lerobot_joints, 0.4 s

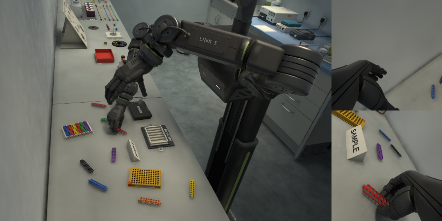R joints 73 52 -117 105 30 -24 52, 465 -166 15, 0 1 -100, 77 64 1, 15, tips 13 25 105, 20 52 105, 5 53 105, -8 34 56, -18 33 50. L joints 138 48 -120 108 90 -67 58, 534 197 430, 0 0 -100, -100 0 0, 81, tips 13 10 103, 18 -89 104, 3 -90 105, -11 -90 102, -24 -88 86. Torso joints 830. Base. Camera 709 784 810, -37 -74 -56, -92 37 12
{"right_j1.pos": 73.5, "right_j2.pos": 51.7, "right_j3.pos": -117.2, "right_j4.pos": 104.9, "right_j5.pos": 30.4, "right_j6.pos": -24.2, "right_j7.pos": 52.3, "right_grip.pos": 19, "right_thumb_x.pos": 12.8, "right_thumb_y.pos": 24.6, "right_thumb_z.pos": 104.9, "right_index_x.pos": 20.3, "right_index_y.pos": 52.1, "right_index_z.pos": 105.3, "right_middle_x.pos": 5.1, "right_middle_y.pos": 52.6, "right_middle_z.pos": 105.3, "right_ring_x.pos": -8.3, "right_ring_y.pos": 33.5, "right_ring_z.pos": 55.7, "right_little_x.pos": -18.0, "right_little_y.pos": 32.8, "right_little_z.pos": 50.4, "left_j1.pos": 137.7, "left_j2.pos": 48.0, "left_j3.pos": -119.6, "left_j4.pos": 107.7, "left_j5.pos": 90.4, "left_j6.pos": -67.3, "left_j7.pos": 57.8, "left_grip.pos": 100, "left_thumb_x.pos": 12.6, "left_thumb_y.pos": 10.3, "left_thumb_z.pos": 103.3, "left_index_x.pos": 17.7, "left_index_y.pos": -89.0, "left_index_z.pos": 104.3, "left_middle_x.pos": 3.4, "left_middle_y.pos": -89.5, "left_middle_z.pos": 105.2, "left_ring_x.pos": -10.5, "left_ring_y.pos": -90.1, "left_ring_z.pos": 102.1, "left_little_x.pos": -23.7, "left_little_y.pos": -87.9, "left_little_z.pos": 85.7, "t1.pos": 830.3, "forward.pos": 0.0, "left.pos": 0.0, "turn_left.pos": 0.0}

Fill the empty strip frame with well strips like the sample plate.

{"right_j1.pos": 77.3, "right_j2.pos": 52.4, "right_j3.pos": -119.2, "right_j4.pos": 107.4, "right_j5.pos": 33.4, "right_j6.pos": -24.6, "right_j7.pos": 49.7, "right_grip.pos": 0, "right_thumb_x.pos": 13.7, "right_thumb_y.pos": 39.4, "right_thumb_z.pos": 99.8, "right_index_x.pos": 19.3, "right_index_y.pos": 46.6, "right_index_z.pos": 103.3, "right_middle_x.pos": 5.1, "right_middle_y.pos": 46.5, "right_middle_z.pos": 102.3, "right_ring_x.pos": -8.3, "right_ring_y.pos": 33.5, "right_ring_z.pos": 52.8, "right_little_x.pos": -17.0, "right_little_y.pos": 32.9, "right_little_z.pos": 48.1, "left_j1.pos": 137.7, "left_j2.pos": 48.0, "left_j3.pos": -119.6, "left_j4.pos": 107.7, "left_j5.pos": 90.4, "left_j6.pos": -67.3, "left_j7.pos": 57.8, "left_grip.pos": 100, "left_thumb_x.pos": 12.6, "left_thumb_y.pos": 10.3, "left_thumb_z.pos": 103.3, "left_index_x.pos": 17.7, "left_index_y.pos": -89.0, "left_index_z.pos": 104.3, "left_middle_x.pos": 3.4, "left_middle_y.pos": -89.5, "left_middle_z.pos": 105.2, "left_ring_x.pos": -10.5, "left_ring_y.pos": -90.1, "left_ring_z.pos": 102.1, "left_little_x.pos": -23.7, "left_little_y.pos": -87.9, "left_little_z.pos": 85.7, "t1.pos": 830.4, "forward.pos": -0.2, "left.pos": -0.1, "turn_left.pos": 0.0}
